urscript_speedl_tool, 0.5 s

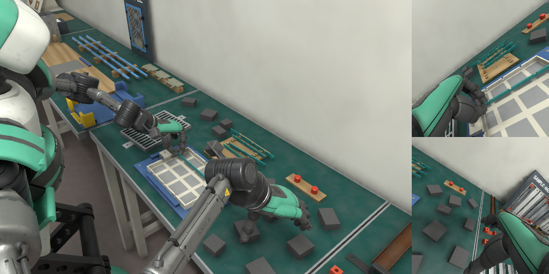R 120 527 426, 0 100 0, 91 0 41, 96, tips 15 -12 123, 21 106 124, 4 106 125, -13 107 122, -28 104 102. L -99 619 797, 14 99 6, -77 14 -62, 0, tips 15 -39 124, 23 -53 125, 6 -53 124, -10 -42 56, -22 -41 51. Base. Camera 670, -1 58 82, 100 2 0

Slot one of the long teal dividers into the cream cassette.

speedl(in_tool([0.000, 0.000, 0.000, 0.00, 0.00, 0.00]), a=5) # right
rq_move(0) # right
set_thumb([0.000, 0.000, 0.000]) # right
set_index([0.000, 0.000, 0.000]) # right
set_middle([0.000, 0.000, 0.000]) # right
set_ring([0.000, 0.000, 0.000]) # right
set_little([0.000, 0.000, 0.000]) # right
speedl(in_tool([-0.003, 0.003, 0.003, 0.23, 0.01, 0.00]), a=5) # left
rq_move(255) # left
set_thumb([0.000, 0.000, 0.000]) # left
set_index([0.000, 0.000, 0.000]) # left
set_middle([0.000, 0.000, 0.000]) # left
set_ring([0.000, 0.000, 0.000]) # left
set_little([0.000, 0.000, 0.000]) # left
set_base([0.000, 0.000, 0.000])
